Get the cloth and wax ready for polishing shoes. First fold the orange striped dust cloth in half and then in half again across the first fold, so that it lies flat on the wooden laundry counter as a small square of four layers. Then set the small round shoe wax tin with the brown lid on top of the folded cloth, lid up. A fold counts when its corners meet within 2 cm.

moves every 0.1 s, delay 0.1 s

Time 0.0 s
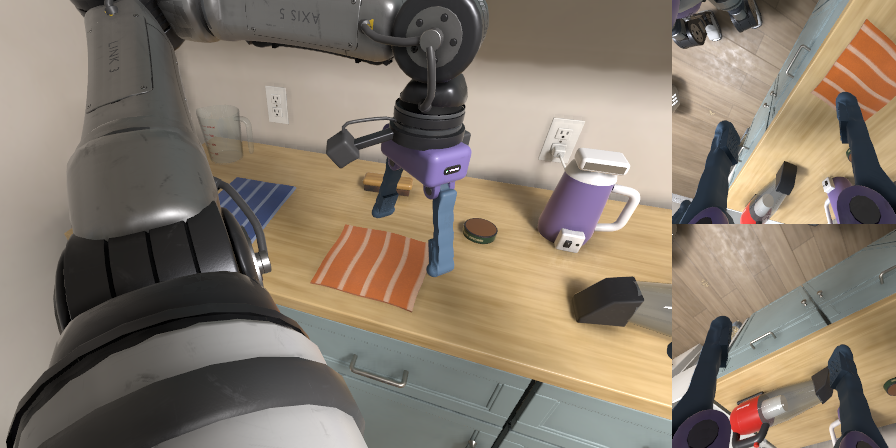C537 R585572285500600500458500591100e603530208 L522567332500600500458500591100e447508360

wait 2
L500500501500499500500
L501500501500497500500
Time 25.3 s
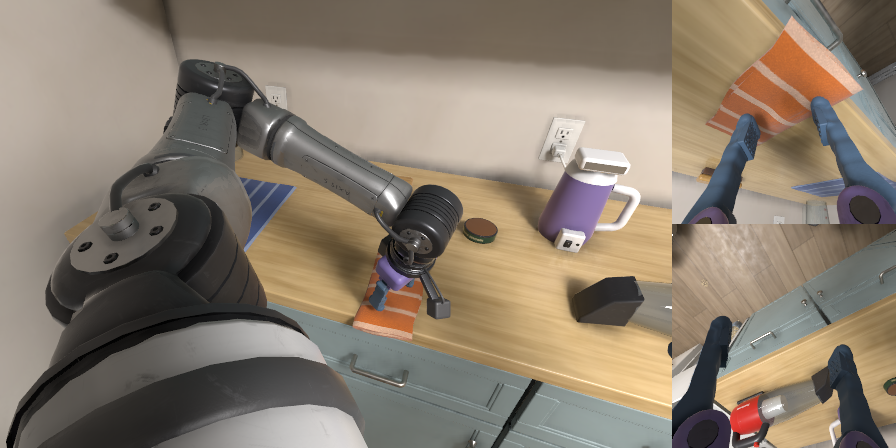C537 R585572285500600500458500591100e603529208 L525616357493594533422516440055e459539371

L494501481513489498500
L494502482513489497500
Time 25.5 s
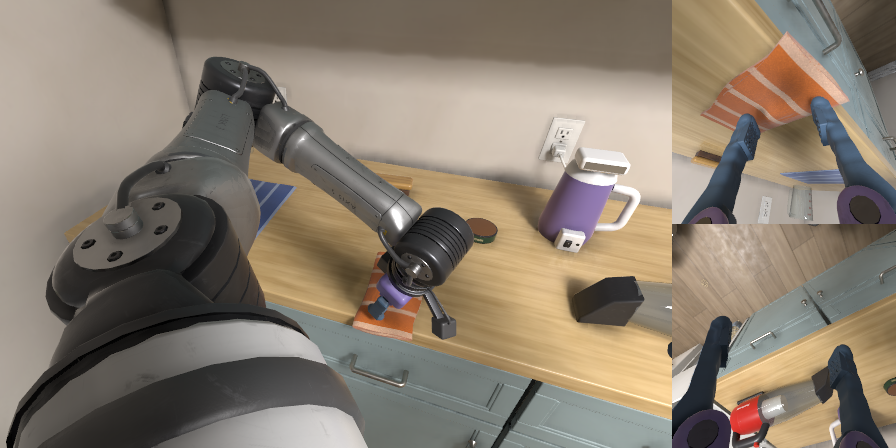C537 R585572285500600500458500591100e603529208 L523616352490589545429525435055e466539372

L495504483513489497500
L496507484513489496500
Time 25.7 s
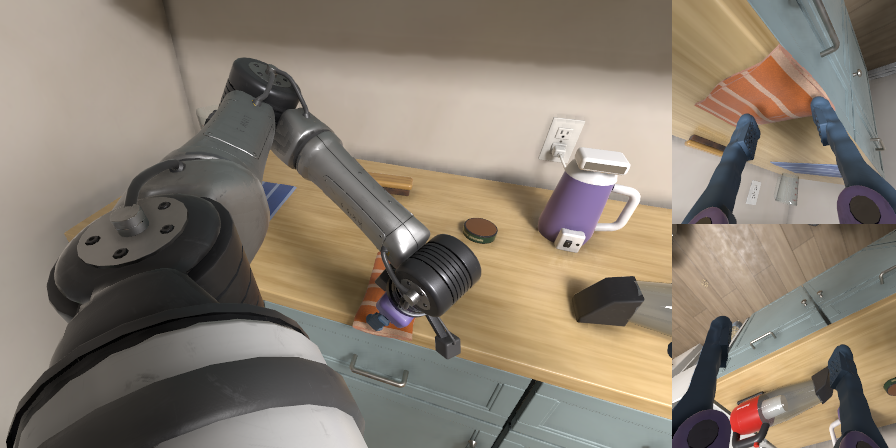C537 R585572285500600500458500591100e603529208 L522616348488584553435534432055e474540372

L497508487512490494500
L498510491512491492500
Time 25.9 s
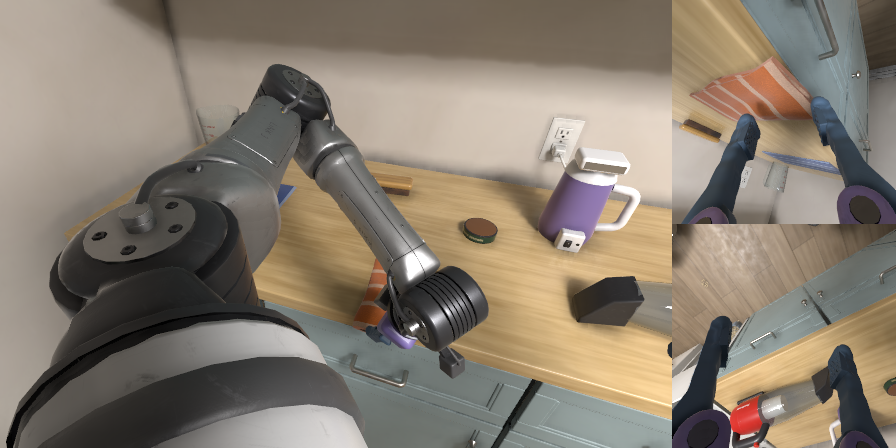C537 R585572285500600500458500591100e603529208 L521618344487579560442543431055e484542372

L499511496512492490500
L500510500512493489500
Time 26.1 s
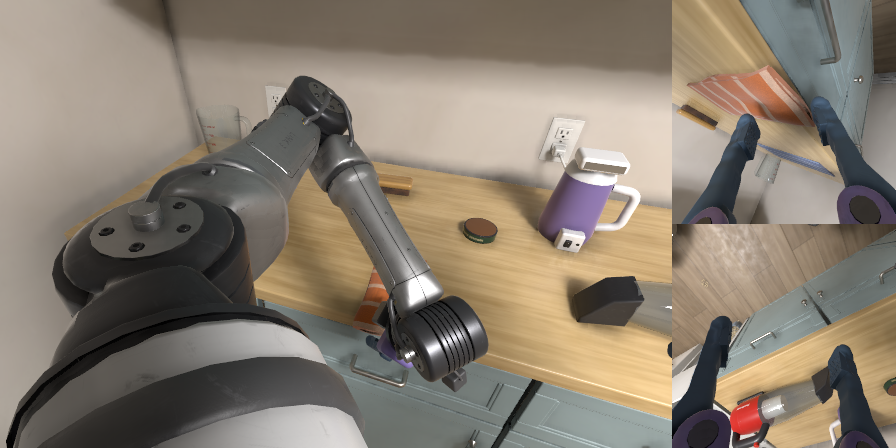C537 R585572285500600500458500591100e603529208 L520620343488574567450553432055e491545370

L501509502512493489500
L501507503511493489500e519511492
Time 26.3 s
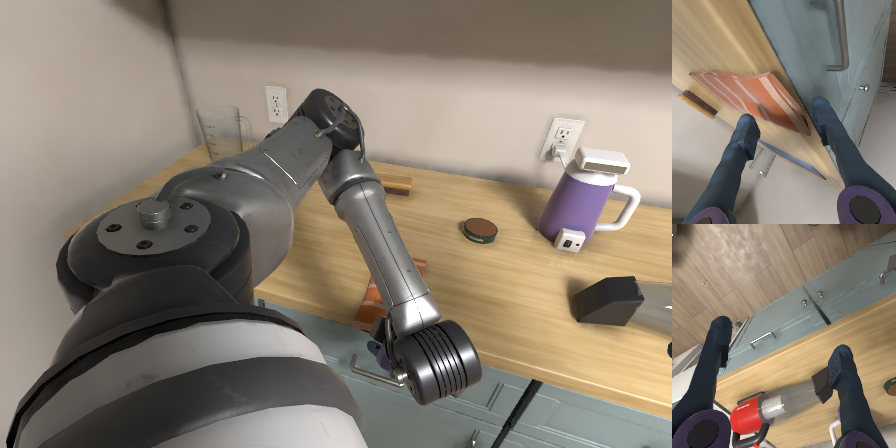C537 R585572285500600500458500591100e603529208 L521622343490568573458564435055e495549369

L501505503511494489500e527500491
L501503504511494489500e534492488
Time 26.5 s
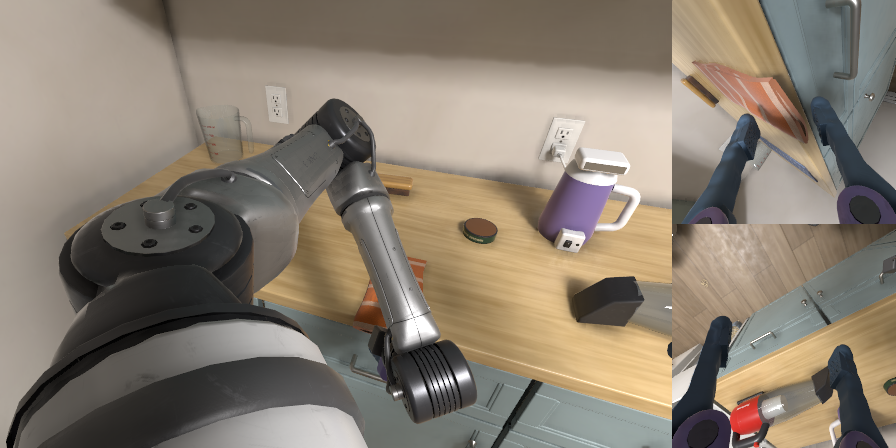C537 R585572285500600500458500591100e603529208 L521624344492562578468572439055e499552367

L502501504511495489500e534490488
L501500503507497493500e521495491
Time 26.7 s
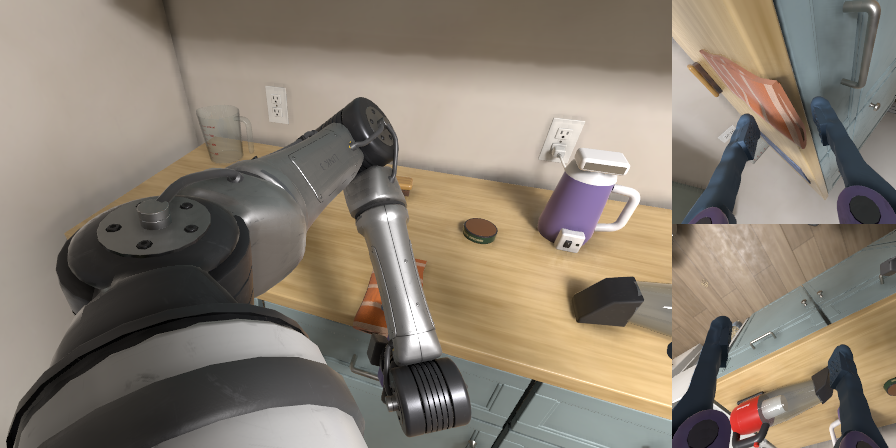C537 R585572285500600500458500591100e603529208 L521625345494556583477580445055e507551365

hold
hold
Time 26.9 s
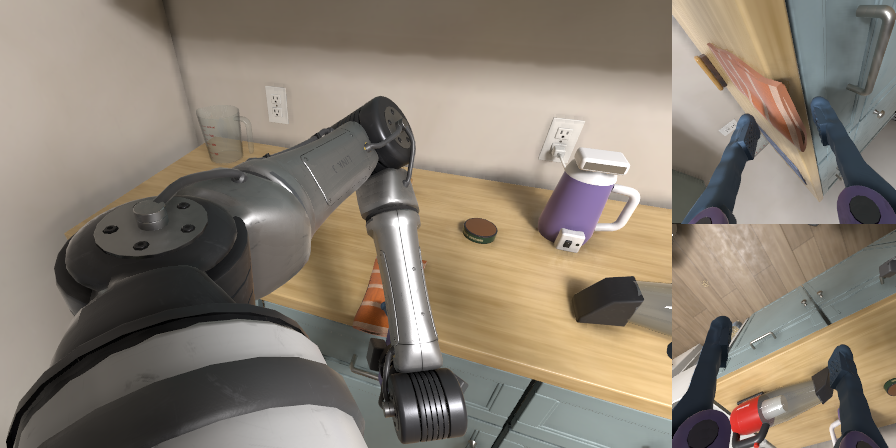C537 R585572285500600500458500591100e603529208 L521625345495552585481583448055e512549363

hold
L501500500500500500460
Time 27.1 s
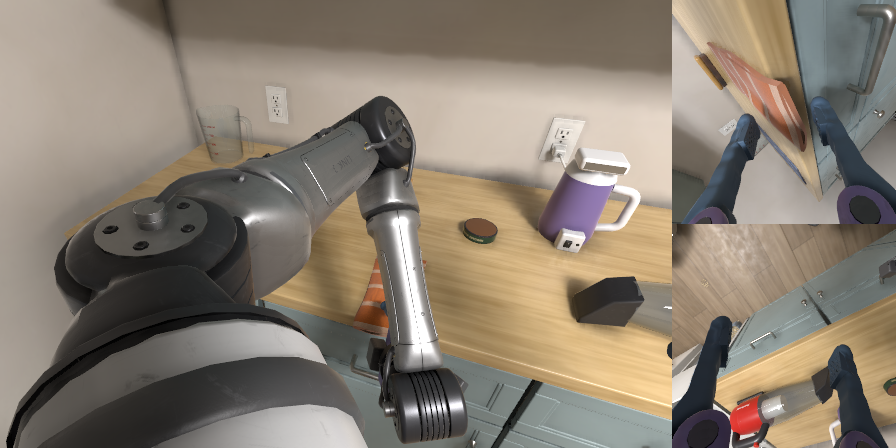C537 R585572285500600500458500591100e603529208 L521625345495552585481583448055e512549363

L500500500500500500460
L500500500500500500460
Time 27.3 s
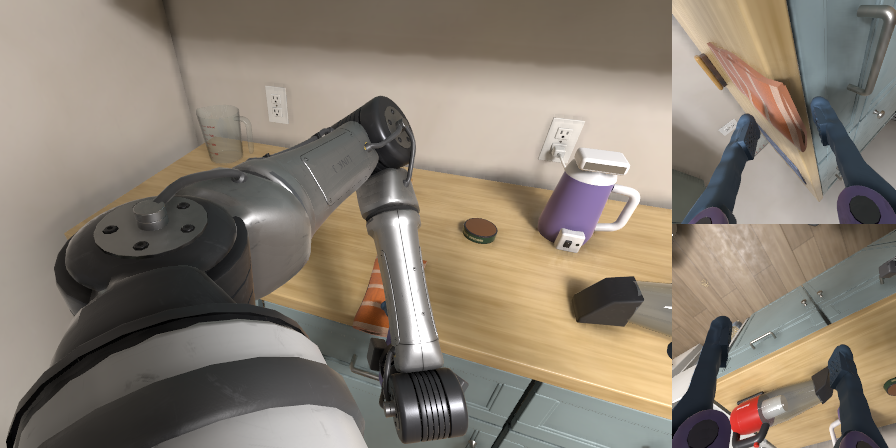C537 R585572285500600500458500591100e603529208 L521625345495552585481583448055e512549363

L500500500500500500460
L500500500500500500474
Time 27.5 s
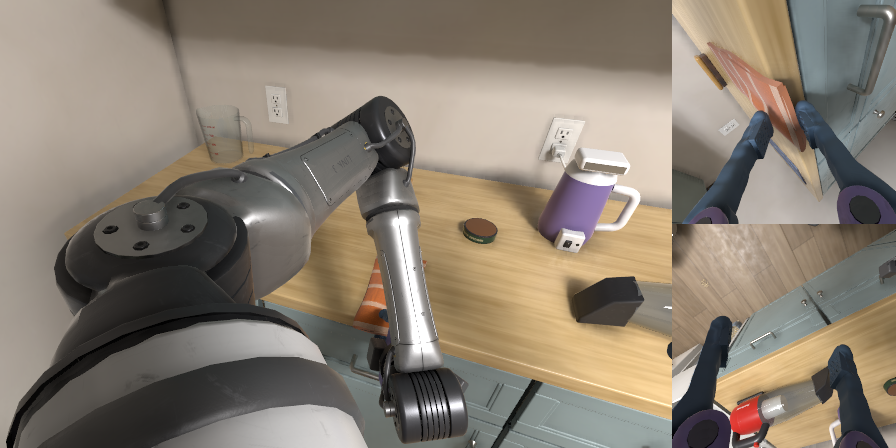C537 R585572285500600500458500591100e603529208 L521625345495552585481583448016e512549363

hold
hold
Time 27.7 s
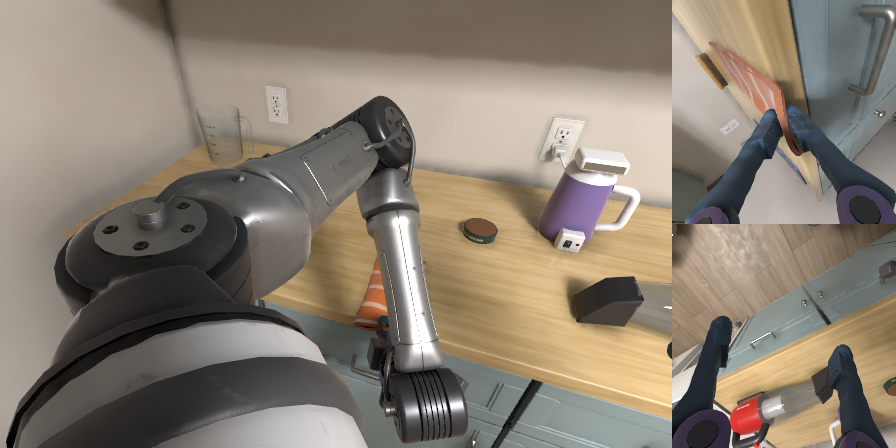C537 R585572285500600500458500591100e603529208 L521624345495552585481583448003e512549363

hold
L500501500498500501500
L500493501491500503500
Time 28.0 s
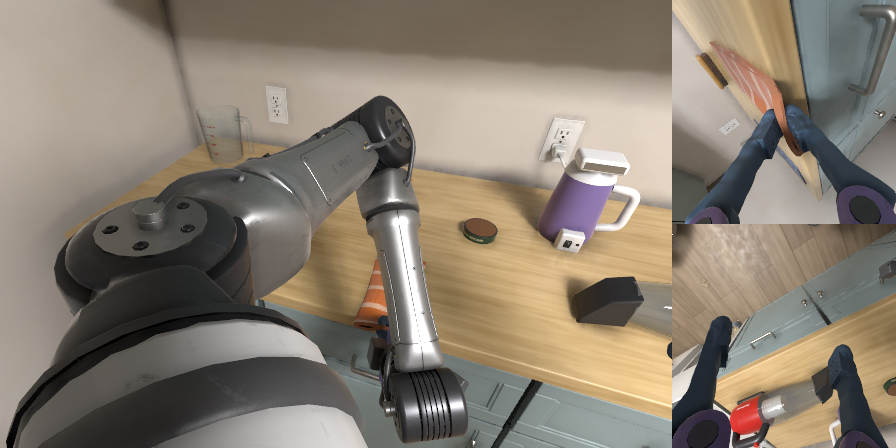C537 R585572285500600500458500591100e603529208 L521624345495552585481583448003e512549363

L501485504485500506500
L503481509483500507500
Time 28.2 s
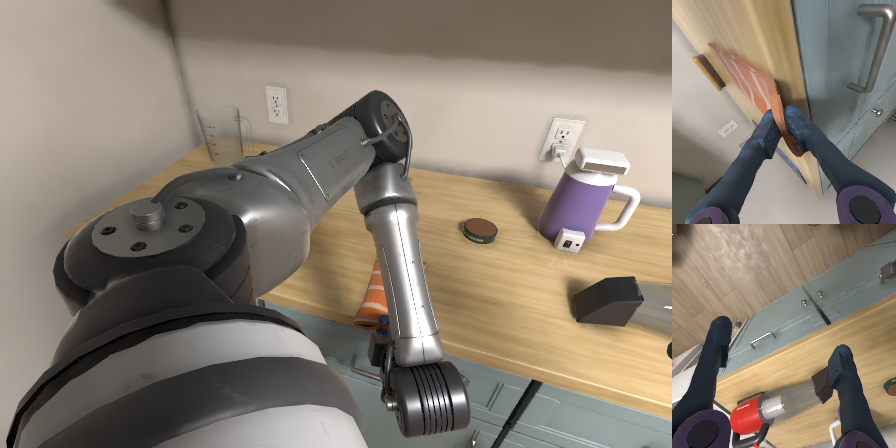C537 R585572285500600500458500591100e603529208 L521623346494557582480580443003e509546364

L504480513482500506500
L506482518482500506500e443482511
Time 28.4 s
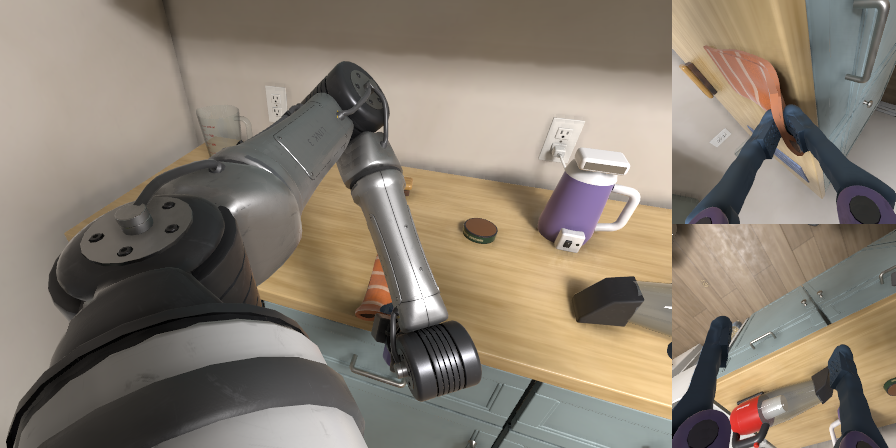C537 R585572285500600500458500591100e603529208 L522620347491564576476573436002e500539368

L508485521483500506500e444498508
L509488525483500506500e452503504
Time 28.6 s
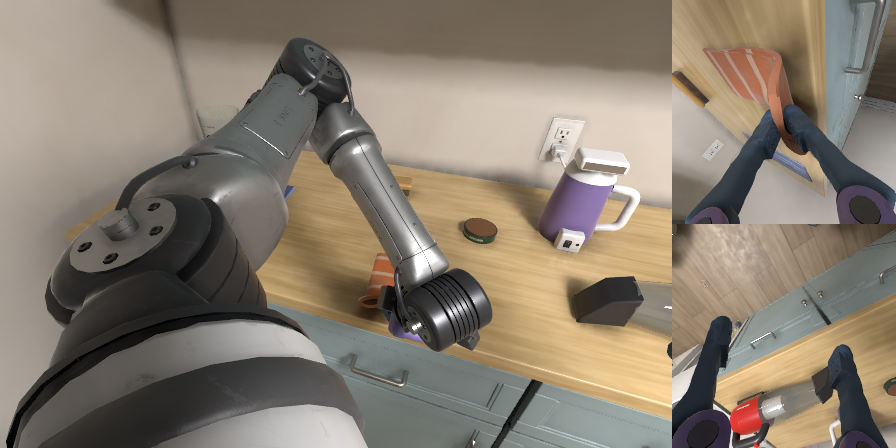C537 R585572285500600500458500591100e603529208 L523614351487576564473559424002e487534371

L509490528483500507500e466500501
L510493529483501506500
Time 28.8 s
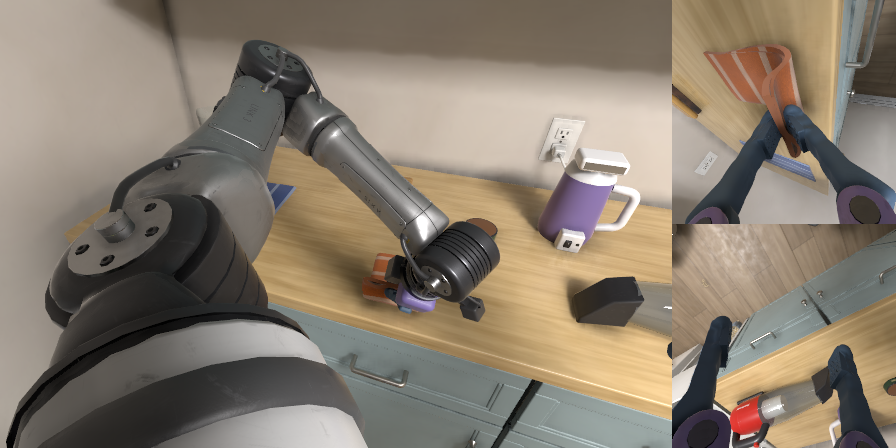C537 R585572285500600500458500591100e603529207 L525612356483583553471547417002e476535372

L511496529483501506500
L510499529483500506500
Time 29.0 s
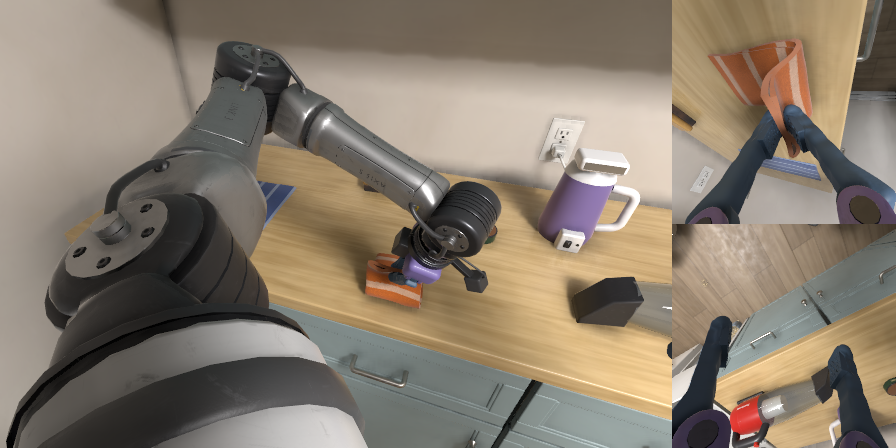C537 R585572285500600500458500591100e603529208 L528610363479588542468534411002e471535372

L510502527483500506500
L509506525483501506500
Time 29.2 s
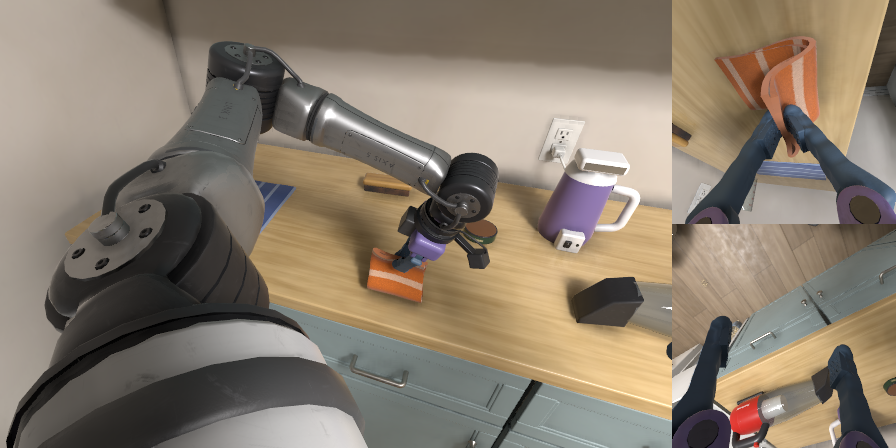C537 R585572285500600500458500591100e603529208 L530610370474592529467520408002e470534372

L508509523483501506500
L507511519483500506500
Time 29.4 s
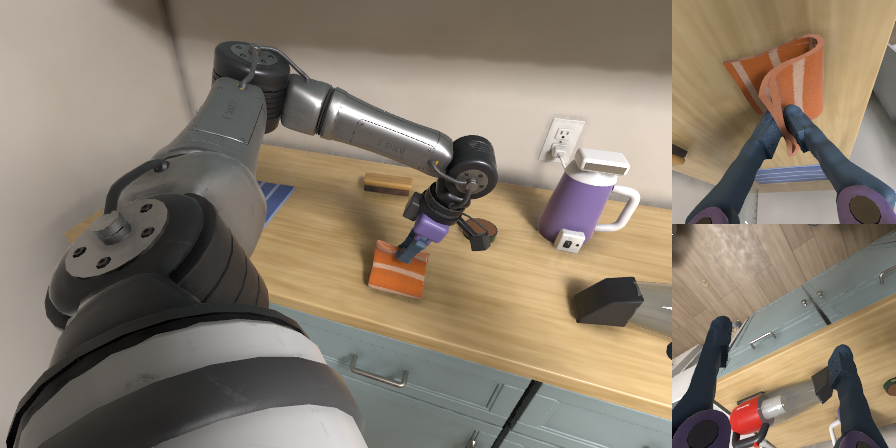C537 R585572285500600500458500591100e603529208 L532610374471594520467510406002e473534372

L506512516483500506500
L504514511483501506500
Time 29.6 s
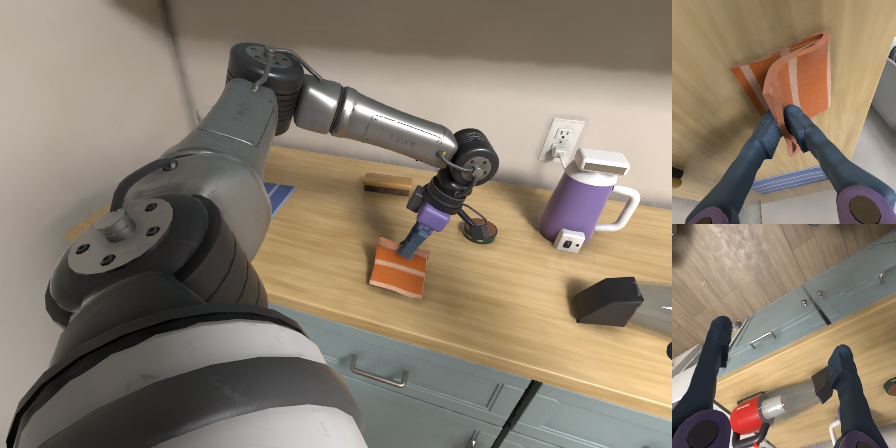C537 R585572285500600500458500591100e603529208 L533613379467594507466495406002e478535372

L502514507485501506500
L501508503491500503500
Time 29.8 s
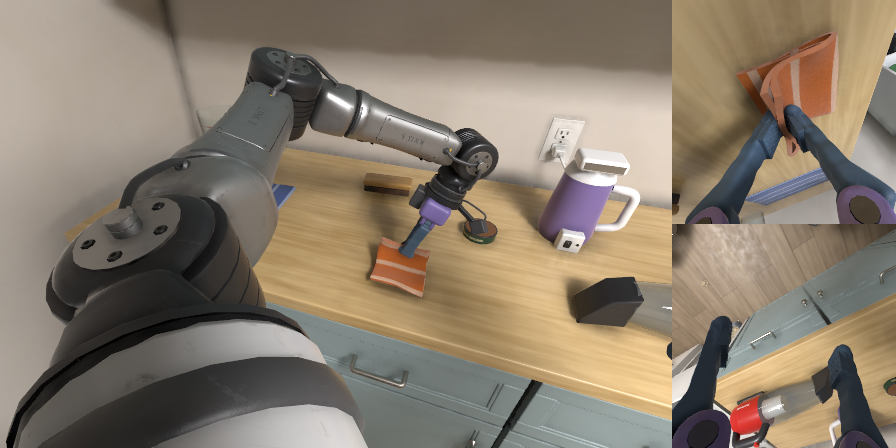C537 R585572285500600500458500591100e603529207 L535615382462592494467481408002e483537372

L500502501
hold
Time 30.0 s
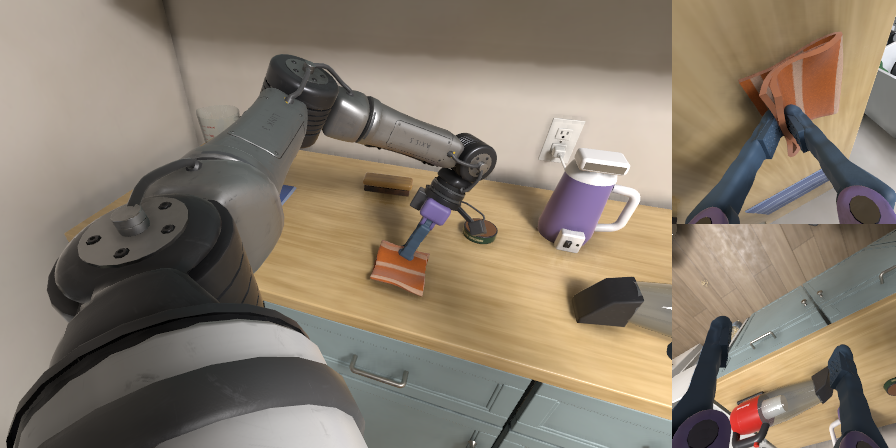C537 R585572285500600500458500591100e603529207 L535619383458589484468469411002e487539371

L500500500
hold
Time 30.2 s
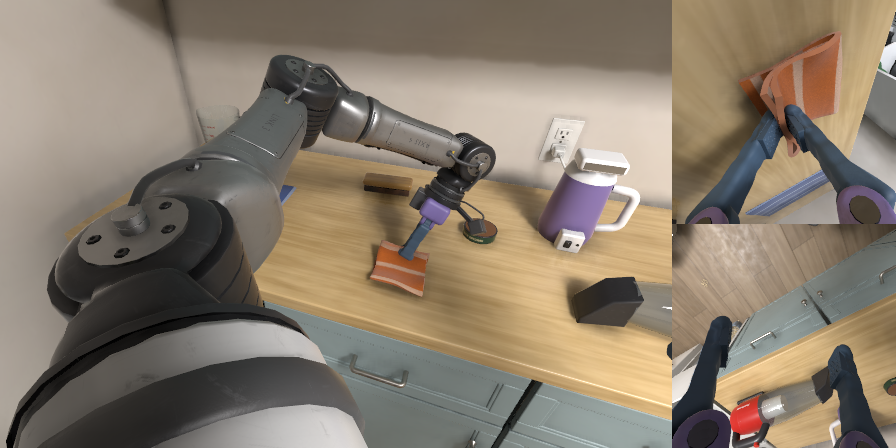C537 R585572285500600500458500591100e603529208 L535618383458590484467469411002e487539371

hold
hold
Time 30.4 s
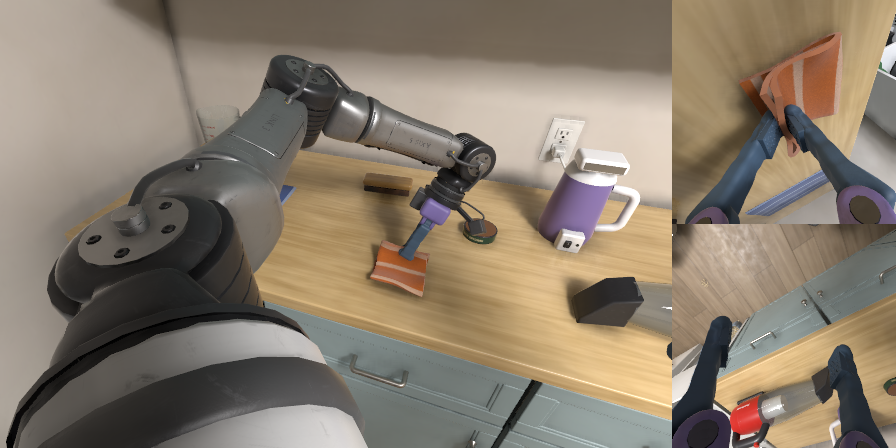C537 R585572285500600500458500591100e603529207 L535619383458590484467469411002e487539371

L500500500500500500540
L500500500500500500540
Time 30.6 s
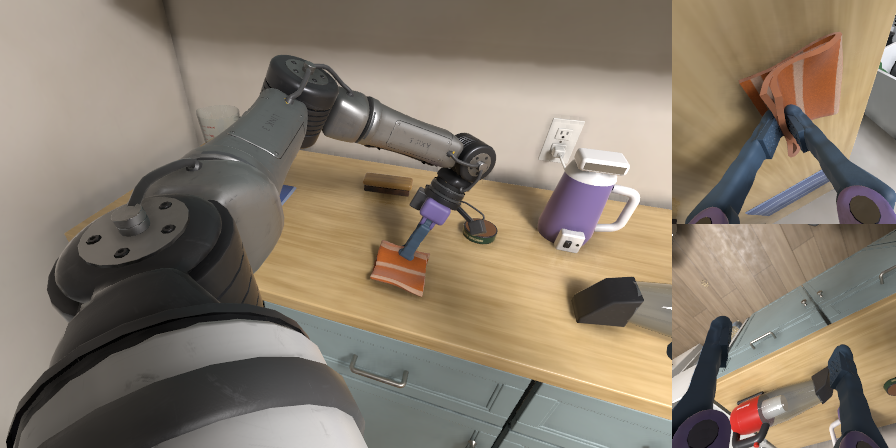C537 R585572285500600500458500591100e603529208 L535618383458590484468469411002e487539371

L500500500500500500540
L500500500500500500540
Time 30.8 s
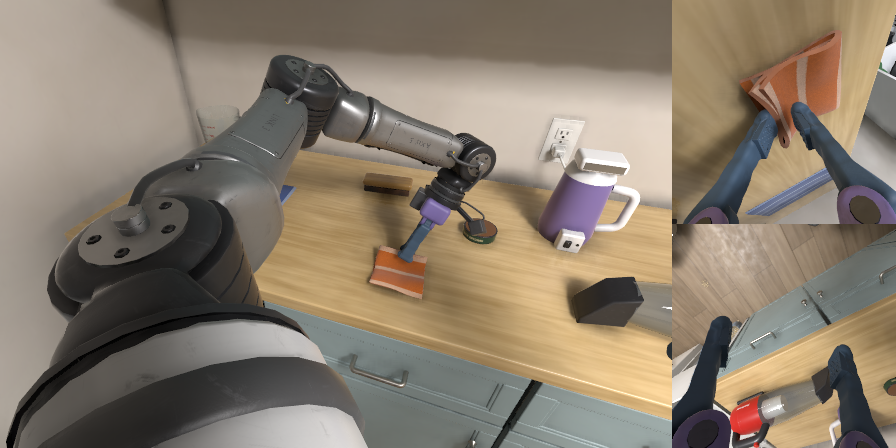C537 R585572285500600500458500591100e603529208 L535619383458590484467469411017e487539371

L500500500500500500540
L500500500500500500540
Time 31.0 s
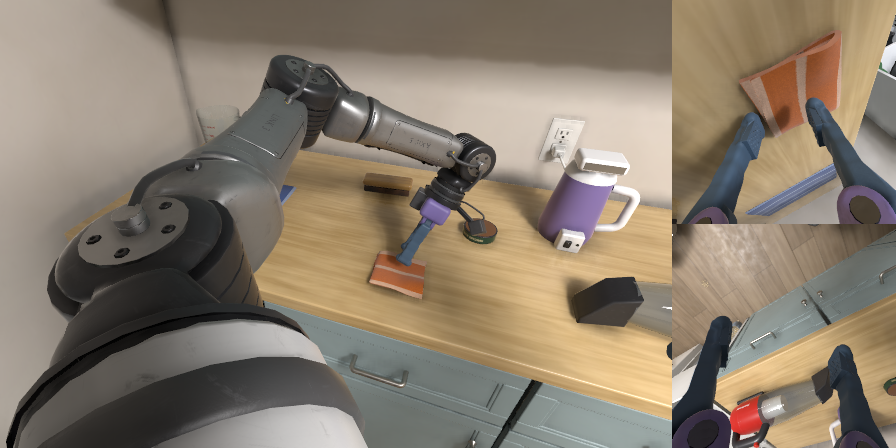C537 R585572285500600500458500591100e603529208 L535619383458590484468469411055e487539371

L500500500500500500526
hold
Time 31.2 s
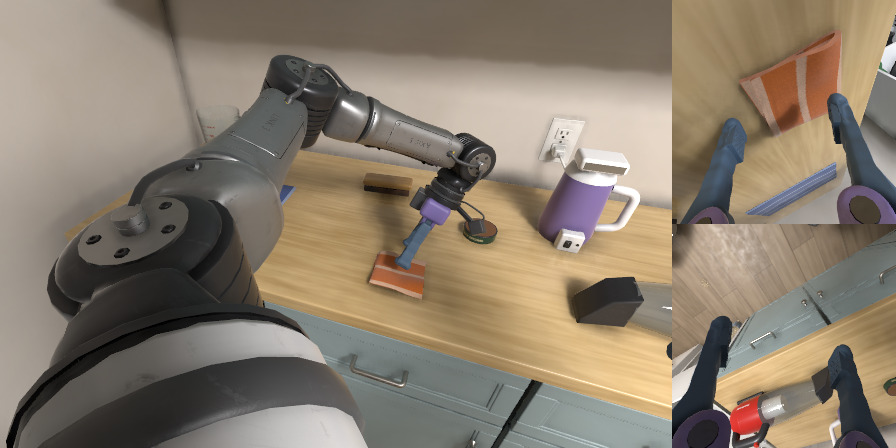C537 R585572285500600500458500591100e603529208 L535619383458590484467469411086e487539371

hold
hold
L500496502503500499500
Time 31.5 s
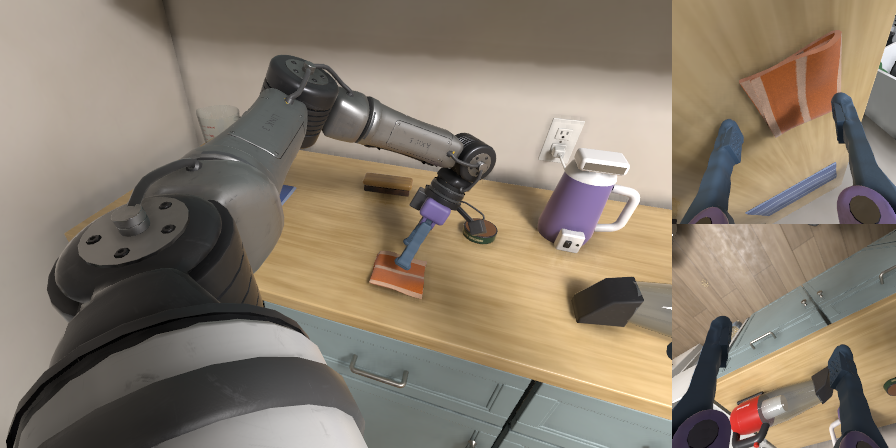C537 R585572285500600500458500591100e603529208 L535619383458590484467469411093e487539371

L502488506509500497500
L512481511510499493500
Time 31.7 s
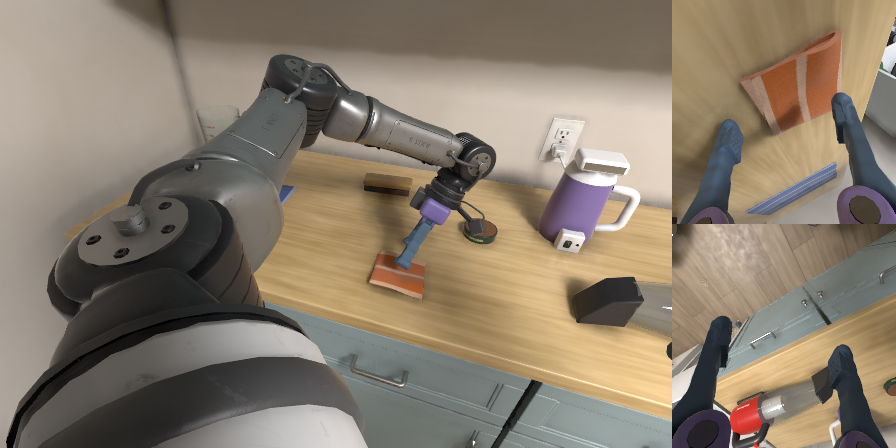C537 R585572285500600500458500591100e603529207 L535618383459590486467471410093e486538371

L528477516506496487500
L539482520502494484500
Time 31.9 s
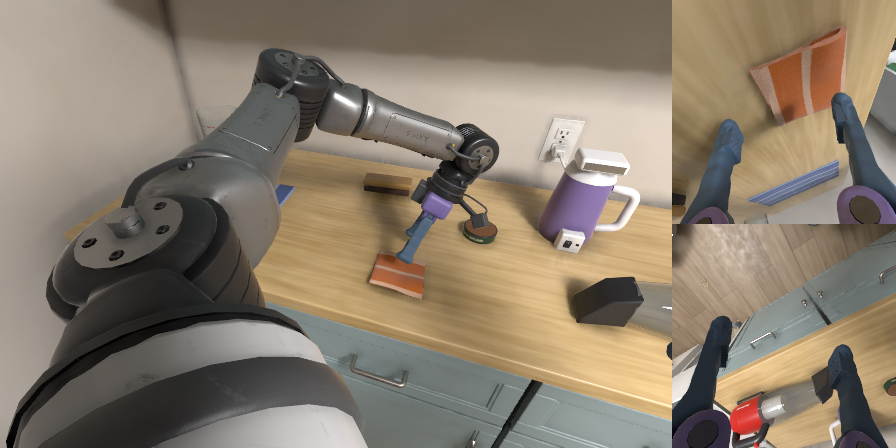C537 R585572285500600500458500591100e603529208 L536615385462592492467478408093e484536371

L542493521500494483500e513498498
L542500521500494482500e514501498
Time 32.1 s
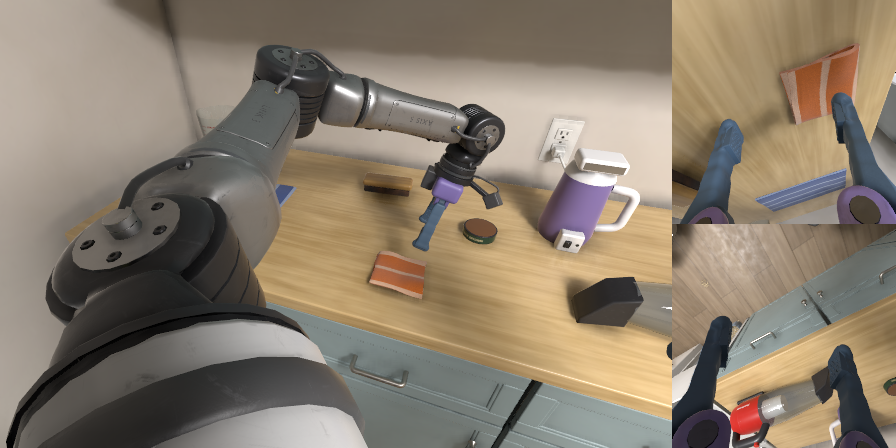C537 R585572285500600500458500591100e603529208 L544610389473596494468485406093e485535371

L543502521501494481500
L543503521501494482500
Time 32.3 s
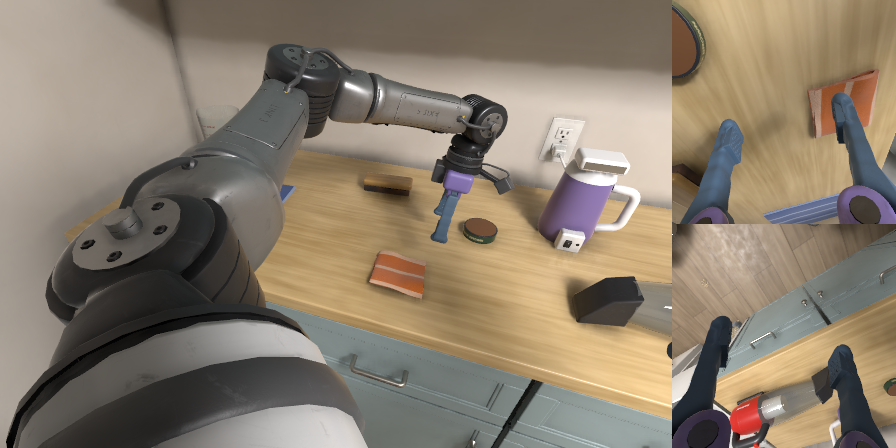C537 R585572285500600500458500591100e603529208 L555609395489599492472489405093e489535371

L543503521501494482500
L543503521501494481500
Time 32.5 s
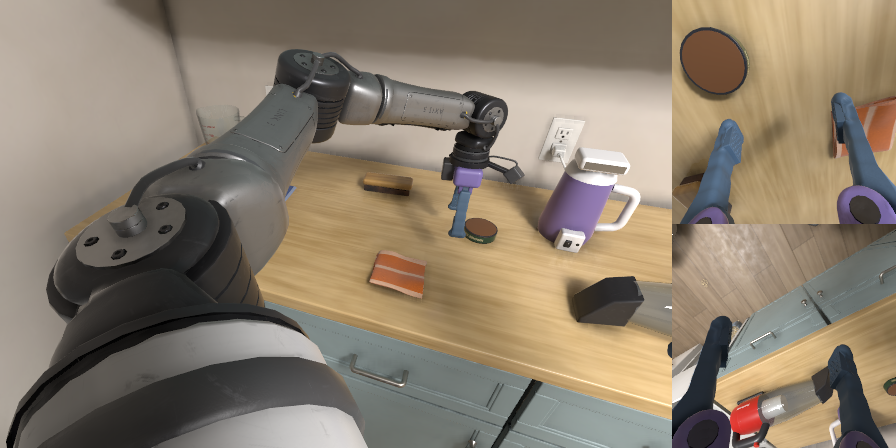C537 R585572285500600500458500591100e603529208 L565609399503600492475493403093e493537370

L543503521501494481500
L533502516500496486500
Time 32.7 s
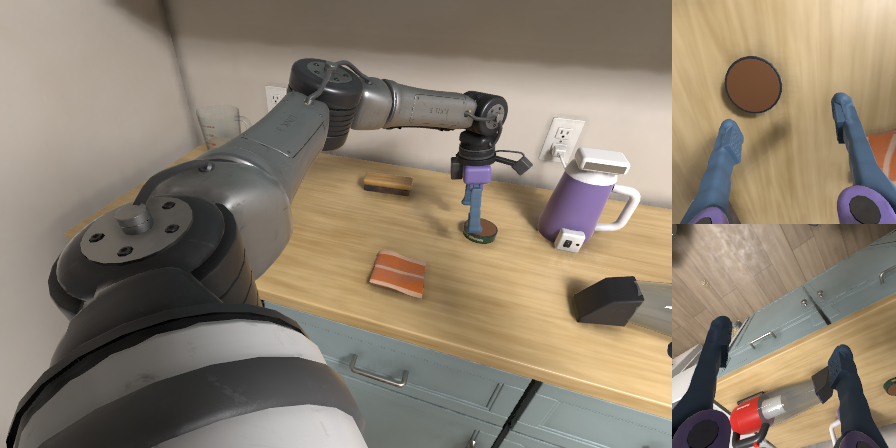C537 R585572285500600500458500591100e603529208 L575610404518598493479497402093e496540369

L516502508500498493500
hold
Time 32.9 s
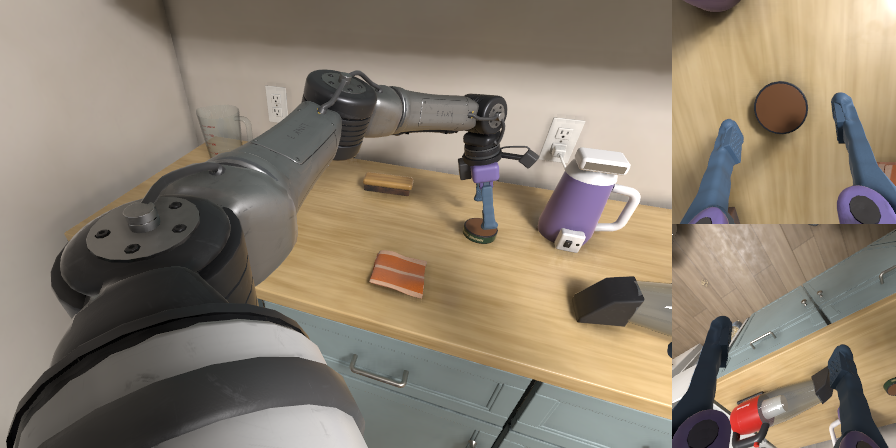C537 R585572285500600500458500591100e603529208 L581610407527596494482499402093e501542368

hold
hold
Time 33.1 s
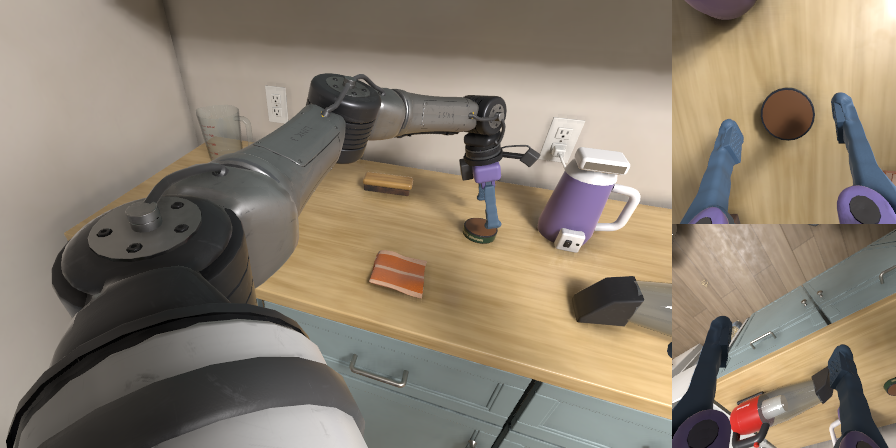C537 R585572285500600500458500591100e603529208 L583610408530595494483499402093e501543368

L498511500
L496522501
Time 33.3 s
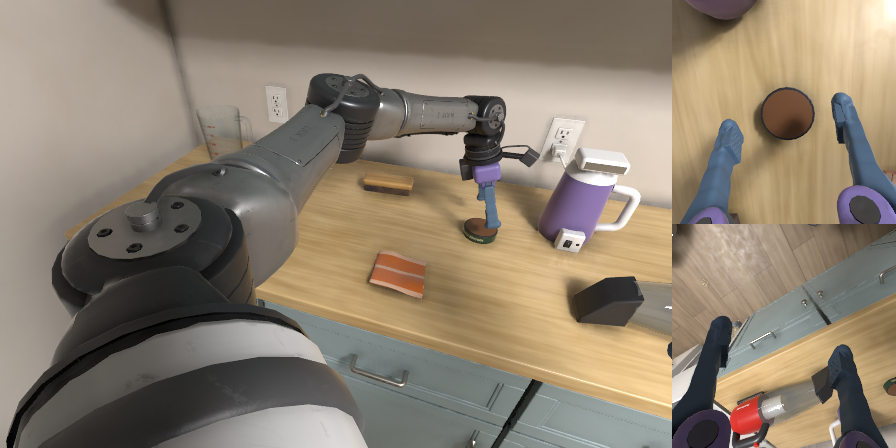C537 R585572285500600500458500591100e603529208 L584610408530595494483499401093e501543368

L497525501
L499521500
